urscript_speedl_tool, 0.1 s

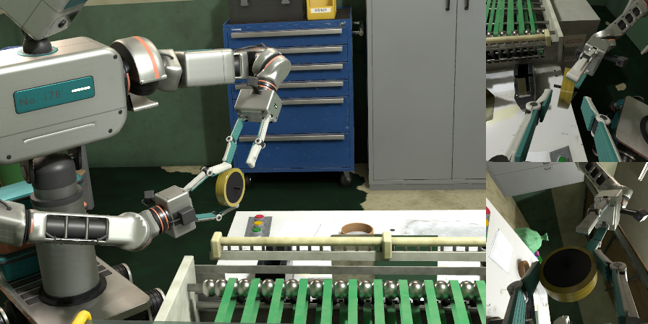R -82 637 1598, 80 -12 59, -9 -99 -7, 90. L -48 583 1644, -35 68 -64, -85 4 52, 54. Camera 837, -2 34 94, 100 7 0

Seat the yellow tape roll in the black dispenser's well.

speedl(in_tool([0.000, 0.000, 0.000, 0.00, 0.00, 0.00]), a=5) # right
rq_move(109) # right
speedl(in_tool([-0.009, 0.002, 0.062, 0.00, 0.00, 0.00]), a=5) # left
rq_move(160) # left
